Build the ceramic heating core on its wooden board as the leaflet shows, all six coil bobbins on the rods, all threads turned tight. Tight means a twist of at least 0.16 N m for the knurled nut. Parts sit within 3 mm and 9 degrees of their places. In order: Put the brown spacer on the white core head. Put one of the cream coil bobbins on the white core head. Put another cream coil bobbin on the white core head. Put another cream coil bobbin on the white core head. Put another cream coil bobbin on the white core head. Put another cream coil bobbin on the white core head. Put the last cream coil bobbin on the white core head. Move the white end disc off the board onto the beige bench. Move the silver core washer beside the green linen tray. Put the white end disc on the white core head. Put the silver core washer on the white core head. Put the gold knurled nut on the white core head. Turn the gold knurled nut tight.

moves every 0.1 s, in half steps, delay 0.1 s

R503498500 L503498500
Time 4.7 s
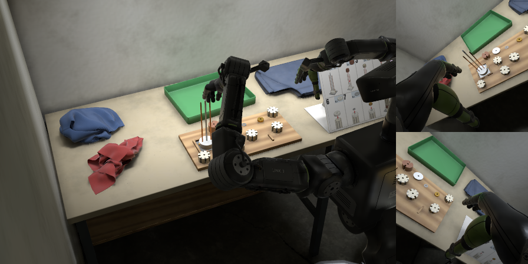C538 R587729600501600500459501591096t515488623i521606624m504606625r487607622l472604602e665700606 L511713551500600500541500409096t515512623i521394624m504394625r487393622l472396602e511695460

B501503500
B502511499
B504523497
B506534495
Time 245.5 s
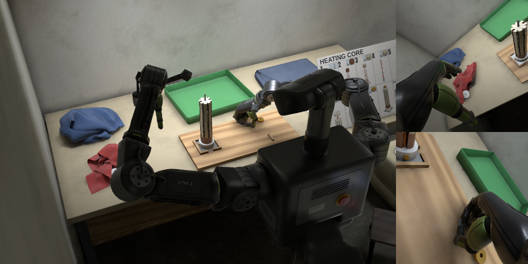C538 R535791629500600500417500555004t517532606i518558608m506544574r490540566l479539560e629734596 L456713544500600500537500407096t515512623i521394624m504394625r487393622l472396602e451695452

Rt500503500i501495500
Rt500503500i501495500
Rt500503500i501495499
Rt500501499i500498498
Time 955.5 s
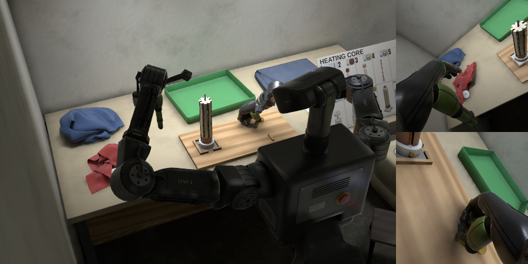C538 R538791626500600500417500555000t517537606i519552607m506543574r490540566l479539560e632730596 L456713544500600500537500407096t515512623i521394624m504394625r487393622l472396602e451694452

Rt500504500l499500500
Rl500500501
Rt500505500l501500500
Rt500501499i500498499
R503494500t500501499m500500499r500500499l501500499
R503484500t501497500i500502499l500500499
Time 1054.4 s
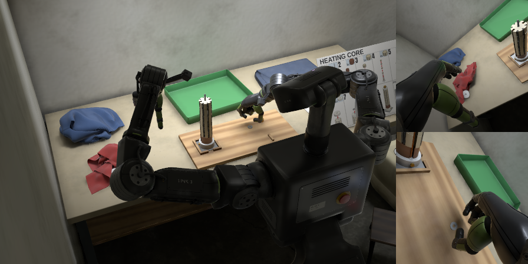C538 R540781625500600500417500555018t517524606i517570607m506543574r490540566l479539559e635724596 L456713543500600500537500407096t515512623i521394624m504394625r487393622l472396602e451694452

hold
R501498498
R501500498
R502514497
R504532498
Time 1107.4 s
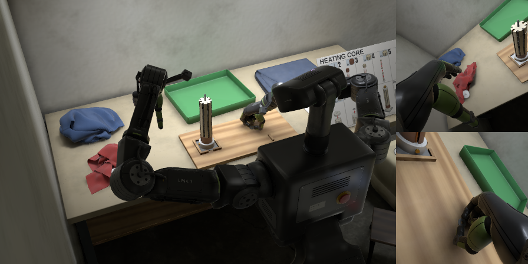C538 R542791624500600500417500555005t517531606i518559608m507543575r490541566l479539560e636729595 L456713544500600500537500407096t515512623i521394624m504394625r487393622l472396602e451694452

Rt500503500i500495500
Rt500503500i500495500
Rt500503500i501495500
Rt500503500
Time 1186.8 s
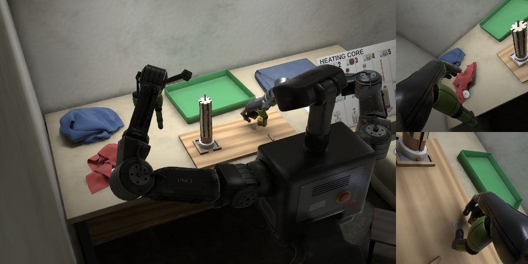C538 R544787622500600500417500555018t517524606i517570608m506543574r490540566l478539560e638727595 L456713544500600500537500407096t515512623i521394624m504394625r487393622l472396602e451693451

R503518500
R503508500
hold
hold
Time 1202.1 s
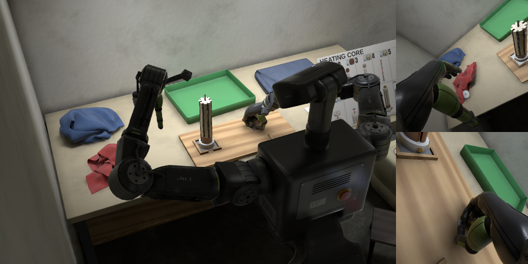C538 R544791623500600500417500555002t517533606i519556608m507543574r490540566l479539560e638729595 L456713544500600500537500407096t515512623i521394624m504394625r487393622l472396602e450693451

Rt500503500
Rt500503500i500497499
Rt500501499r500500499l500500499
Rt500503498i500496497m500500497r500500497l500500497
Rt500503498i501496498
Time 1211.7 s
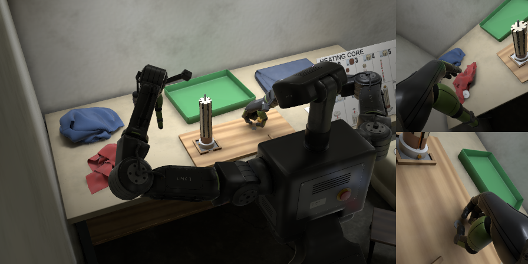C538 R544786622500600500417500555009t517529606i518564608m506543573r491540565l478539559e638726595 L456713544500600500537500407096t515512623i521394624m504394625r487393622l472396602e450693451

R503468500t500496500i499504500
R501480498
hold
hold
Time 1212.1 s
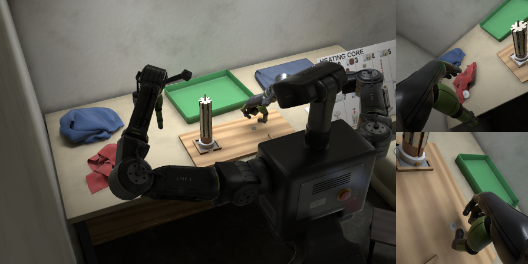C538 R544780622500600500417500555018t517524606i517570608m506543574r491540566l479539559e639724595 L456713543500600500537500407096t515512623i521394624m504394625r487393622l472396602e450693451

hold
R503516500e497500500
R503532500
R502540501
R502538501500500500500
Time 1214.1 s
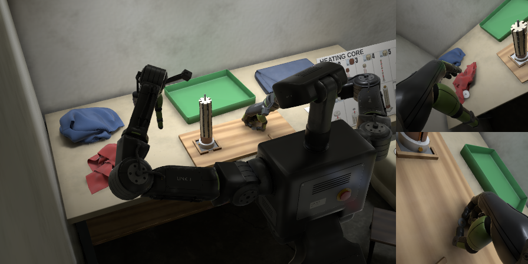C538 R544791623500600500417500555009t518529607i518562608m506543574r491540566l479539559e638728595 L456713544500600500537500407096t515512623i521394624m504394625r487393622l472396602e450693451

R501498498i501495500
Ri501495500
Ri500495500
Ri500495500
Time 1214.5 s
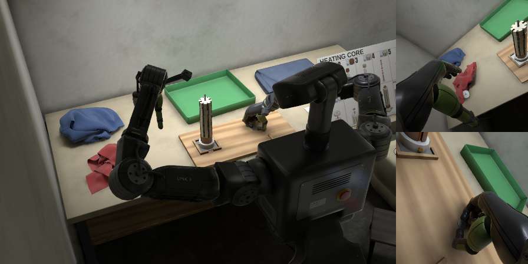C538 R544791623500600500417500555010t517525607i519557608m506543574r491540566l479539559e638728595 L456713544500600500537500407096t515512623i521394624m504394625r487393622l472396602e450693451

hold
Rt500504499i500498498m500501500r500500499
Rt501505499i501497498m500500497r500500497l500500497
Rt501505499i501497498
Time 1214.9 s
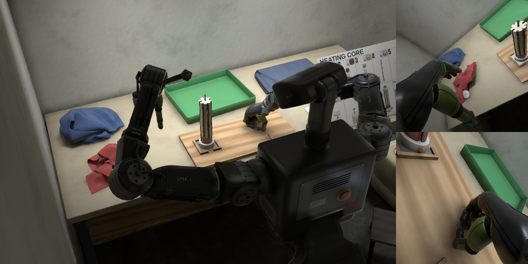C538 R544791623500600500417500555007t517527606i519553608m506543573r491540565l479539559e638728595 L456713543500600500537500407096t515512623i521394624m504394625r487393622l472396602e450693451

Rt501503499i501497499m500500497r500500497
Rt500503501i500499501m500500503r499500503l500500503
Rt500504501l500500503
Rt500504501
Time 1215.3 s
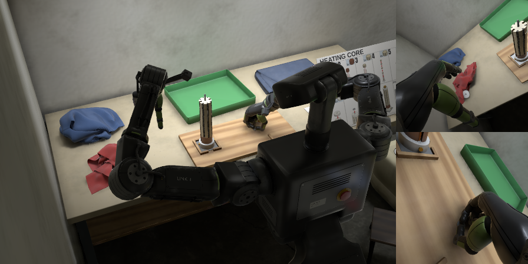C538 R544791623500600500417500555000t518532606i520551607m506543573r490540565l479539559e638728595 L456713544500600500537500407096t515512623i521394624m504394625r487393622l472396602e450693451

Rt500505500
Rt500505500
Rt500505500
Rt500505500
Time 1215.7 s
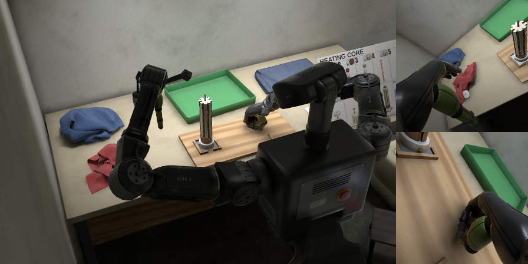C538 R544791623500600500417500555000t518537607i520551608m506543574r490540566l479539560e638728595 L456713544500600500537500407096t515512623i521394624m504394625r487393622l472396602e450693451

Rt500505500
Rt500501499i500498499
R503492500t500499499i500500499
R503480500t500493500i499507500
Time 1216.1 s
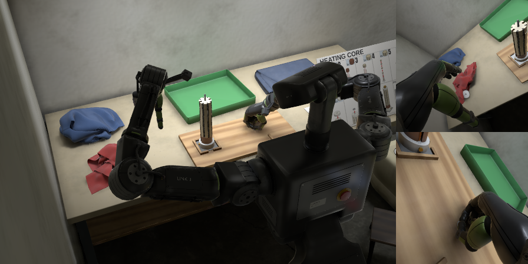C538 R544791623500600500417500555000t517539607i519552608m506543574r490540566l479539560e638728595 L456713544500600500537500407096t515512623i521394624m504394625r487393622l472396602e450693451

R503468500t500487500i498516500
R503462500t500486500i498517500
R501462498t499490500
R501464498
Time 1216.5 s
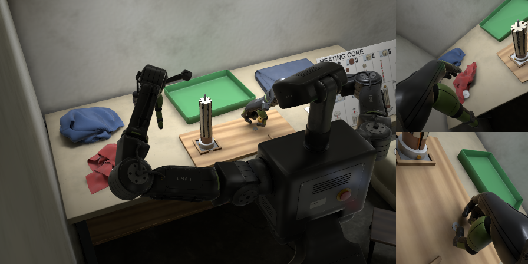C538 R544784623500600500417500555015t517525607i517568608m506543574r490540566l479539560e638725595 L456713543500600500537500407096t515512623i521394624m504394625r487393622l472396602e450693451

R504474498
R503486500
hold
hold
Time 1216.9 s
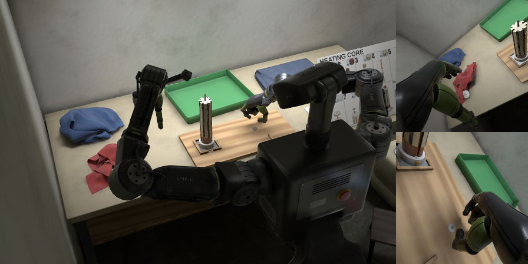C538 R544781623500600500417500555017t517524607i517570608m506543574r490540566l479539560e639724595 L456713543500600500537500407096t515512623i521394624m504394625r487393622l472396602e450693451

R504514498e500500500
R506532495
R506540495
R505538496
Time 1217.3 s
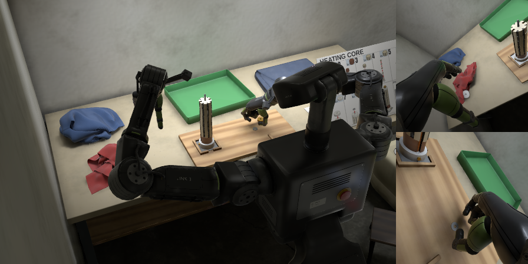C538 R544785622500600500417500555017t517524607i517570608m506543574r490540566l479539560e639724595 L456713543500600500537500407096t515512623i521394624m504394625r487393622l472396602e450693451

R504528498
R501518498
hold
hold
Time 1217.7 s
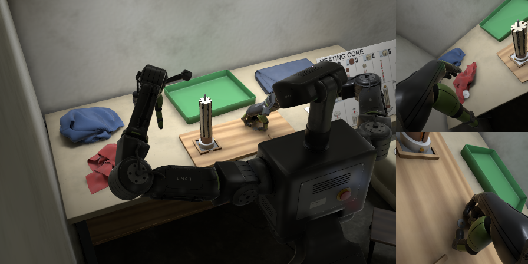C538 R544791622500600500417500555017t517524607i517570608m506543574r490540566l479539560e639728595 L456713544500600500537500407096t515512623i521394624m504394625r487393622l472396602e450693451

hold
hold
hold
R504498501
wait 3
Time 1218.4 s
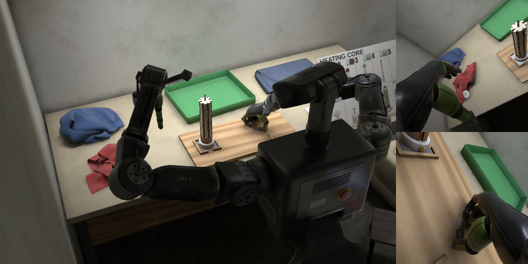C538 R545791622500600500417500555017t517524607i517570608m506543574r490540566l479539560e639728595 L456713544500600500537500407096t515512623i521394624m504394625r487393622l472396602e450693451

Rt501505499i500495500
hold
Rt501505500
Ri500495500
Ri501495500
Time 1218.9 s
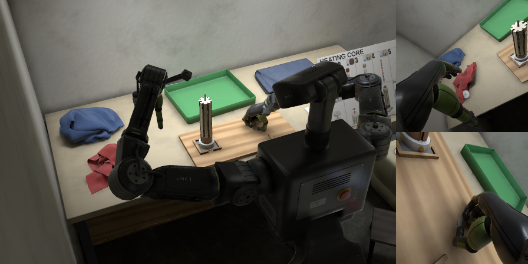C538 R545791622500600500417500555010t518529606i517565608m506543574r490540566l479539560e639728595 L456713544500600500537500407096t515512623i521394624m504394625r487393622l472396602e450693451

Rt500501500i501495500
Rt500502500i501495500
Rt500503500i500495500
Rt500504500i500495500
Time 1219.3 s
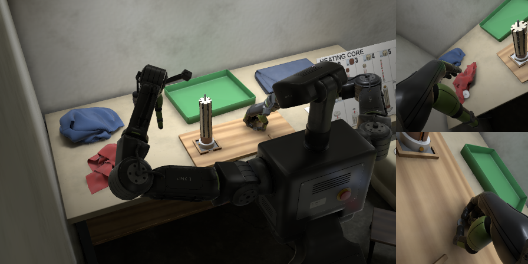C538 R545791622500600500417500555004t518532607i519559608m506543574r490540566l479539560e639728595 L456713544500600500537500407096t515512623i521394624m504394625r487393622l472396602e450693451

Rt500504500i500495500
Rt500504500i501495500
Ri501495500
Rt500501499
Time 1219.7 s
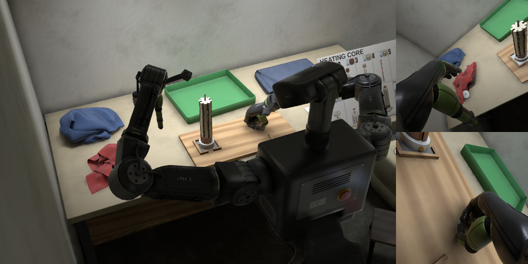C538 R545791622500600500417500555000t518536607i519553608m506543574r490540566l479539560e639728595 L456713544500600500537500407096t515512623i521394624m504394625r487393622l472396602e450693451

Rt500501498i500497498m500501499r500500499l500500499
Rt500503498i500496497m500500497r500500497l500500497
Rt500504499l501500497
Rt500503499m500500497r500500497
Rt500501500i500499500m500500497r500500497l501501498
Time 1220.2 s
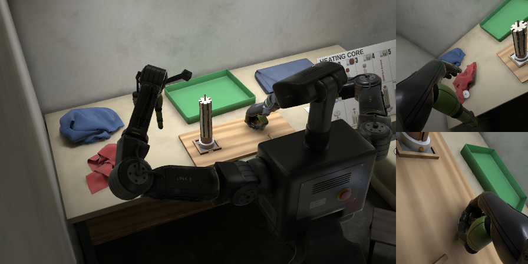C538 R545791622500600500417500555000t518538605i520550607m506543572r490540564l479539557e639728595 L456713544500600500537500407096t515512623i521394624m504394625r487393622l472396602e450693451

Rt500501500m500500497l500500498
R502490497t500500501i500501500
R502478497t500495502i499508501m500500502r500500501l500499501
R503468500t500489501i498517501m500500502r500500502
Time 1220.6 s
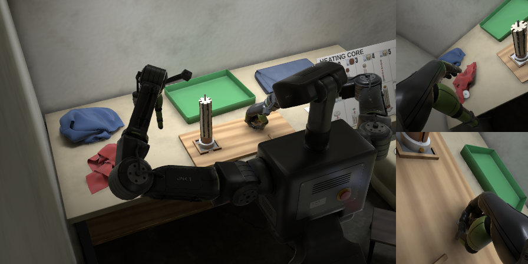C538 R545789622500600500417500555000t517537606i519552607m506543569r490540561l479539555e639727595 L456713544500600500537500407096t515512623i521394624m504394625r487393622l472396602e450693451

R503462500t500487500i498518500m500500502
R501462498i498513500m500500502r500500502l500500502
R501464498m500500504r500500502
R501474498r500500502
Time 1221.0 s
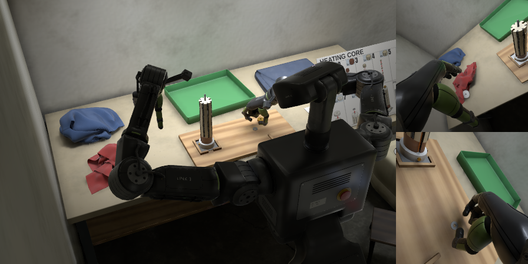C538 R545782622500600500417500555017t517525606i517570608m506543572r490540564l478539558e640724595 L456713543500600500537500407096t515512623i521394624m504394625r487393622l472396602e450693451

Rl501500502
Rt499499500r500501501
Rr500501501
hold
R504508498e497498500
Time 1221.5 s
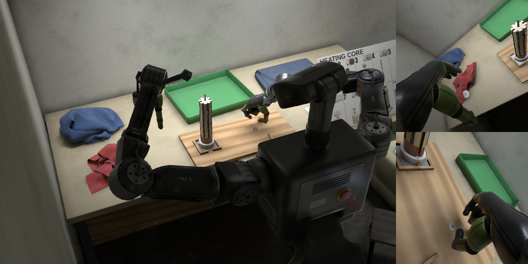C538 R545780622500600500417500555018t517524606i517570608m506543574r490540566l479539559e640724595 L456713544500600500537500407096t515512623i521394624m504394625r487393622l472396602e450693451

R504524498e499504502
R502536497
R501540498
R503536500
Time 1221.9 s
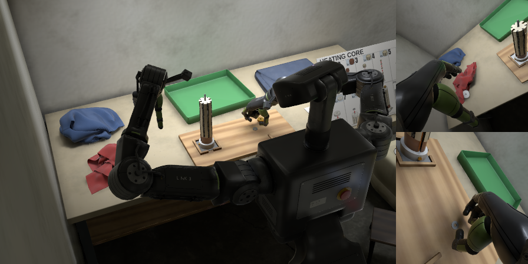C538 R545786622500600500417500555018t517524606i517570608m506543574r490540566l479539560e639726595 L456713543500600500537500407096t515512623i521394624m504394625r487393622l472396602e450692451

R503524500
R504514498
hold
hold
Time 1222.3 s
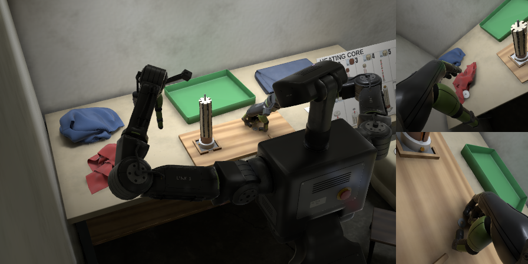C538 R545791622500600500417500555018t517524606i517570608m506543574r490540566l479539560e639728595 L456713544500600500537500407096t515512623i521394624m504394625r487393622l472396602e450692451

hold
Rt501505500i501495500
hold
Ri501495500
Ri500495500
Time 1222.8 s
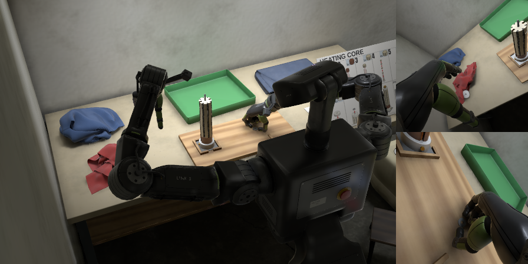C538 R545791622500600500417500555012t517528606i518566608m506543574r490540566l479539560e639728595 L456713544500600500537500407096t515512623i521394624m504394625r487393622l472396602e450692451

Rt500501500i500495500
Rt499497500i500495500
Ri501495500
Ri501495500
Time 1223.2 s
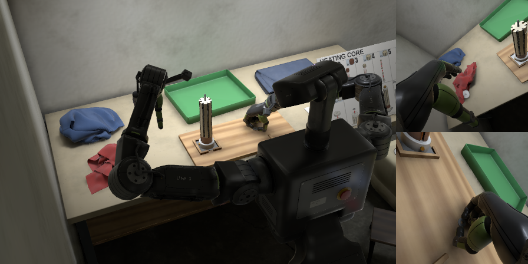C538 R545791622500600500417500555010t517527606i518560608m506543574r490540566l479539560e639728595 L456713544500600500537500407096t515512623i521394624m504394625r487393622l472396602e450692451

Rt500498500i501495500
Ri500495500
Ri500495500
Rt500501500i500499499
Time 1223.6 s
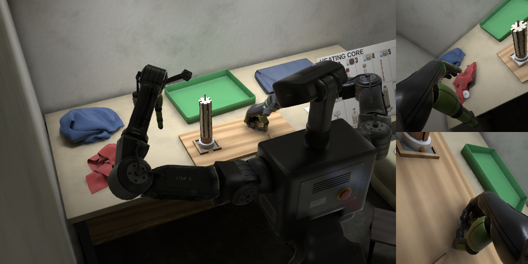C538 R545791622500600500417500555008t517525606i519554608m506543574r490540566l479539560e639728595 L456713543500600500537500407096t515512623i521394624m504394625r487393622l472396602e450692451

Rt501505499i501498498m500500498r500500499l500500499
Rt501506499i501497498m500500497r500500497l500500497
Rm500500497
Rt500504500i500498501m500500502r500500501l500500501
Rt500504501
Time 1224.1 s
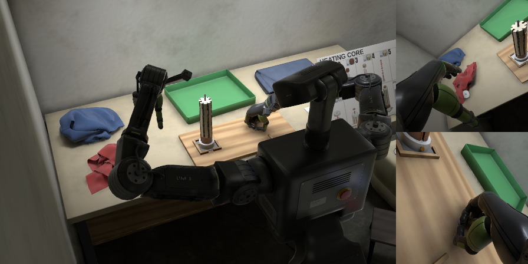C538 R545791622500600500417500555002t518531606i520551606m506543572r490540564l479539557e639728595 L456713544500600500537500407096t515512623i521394624m504394625r487393622l472396602e450692451

Rt500504501
Rt500505500
Rt500505500
Rt500505500
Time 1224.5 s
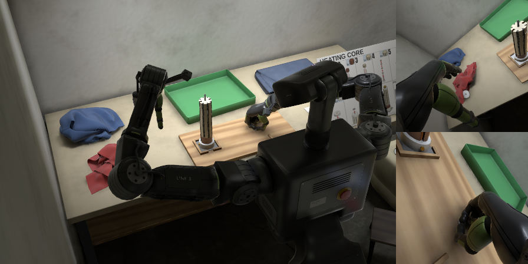C538 R545791622500600500417500555000t518535607i520551608m506543574r490540566l479539559e639728595 L456713544500600500537500407096t515512623i521394624m504394625r487393622l472396602e450692451

Rt500505500
Rt500505500
Rt500501499i500498499m500500499
Rt500502498i500497498m500500497r500500498l500500498
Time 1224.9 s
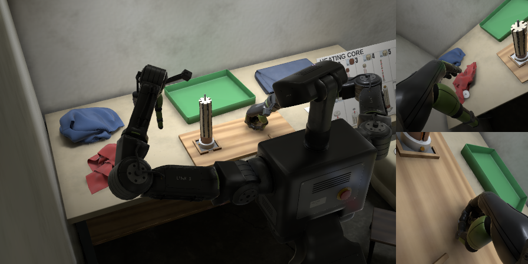C538 R545791622500600500417500555000t517540607i519552608m506543575r490540566l479539559e639728595 L456713543500600500537500407096t515512623i521394624m504394625r487393622l472396602e450692451

R501492498t500500498i500499498m500500498
R501480498t500495500i499507500r500500499l500500499
R503468500t500488500i498516500m500500502r500500501l501500501
R503462500t500488499i498517500r500500502
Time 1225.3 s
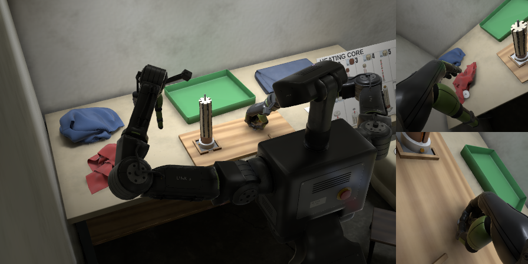C538 R545790622500600500417500555000t517539606i519552607m507543572r490540564l478539558e639727595 L456713544500600500537500407096t515512623i521394624m504394625r487393622l472396602e450692451

R501460498t500490500i499513500
R501464498t499494500i499506500l500500501
R503474500t500496501
hold
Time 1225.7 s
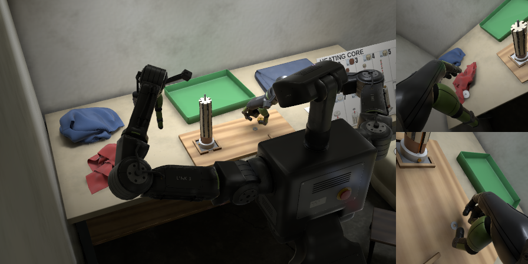C538 R545781622500600500417500555017t517525606i517570607m507543574r490540566l479539559e640724594 L456713543500600500537500407096t515512623i521394624m504394625r487393622l472396602e450692451

Rt500499500
hold
hold
R501514498
R501532498e496510502
